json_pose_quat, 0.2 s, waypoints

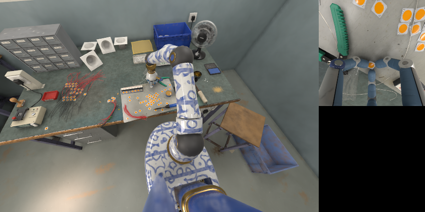R 613 61 767, 0 0 -100, -21 98 0, 18, tips 0 -17 132, 15 8 133, -15 8 132. Base. Camera 4 137 1480, 48 -11 -87, -22 -98 0
{"arm": {"position": [0.613, 0.061, 0.767], "rotation": [0.001, 0.108, -0.994, -0.002], "gripper": 0.018, "thumb": [0.000, -0.017, 0.132], "index": [0.015, 0.008, 0.133], "middle": [-0.015, 0.008, 0.132]}, "base": [0.000, 0.000, 0.000]}

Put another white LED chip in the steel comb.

{"arm": {"position": [0.609, 0.070, 0.775], "rotation": [0.001, 0.025, -1.000, -0.002], "gripper": 0.003, "thumb": [0.000, -0.014, 0.131], "index": [0.010, 0.006, 0.130], "middle": [-0.011, 0.006, 0.130]}}
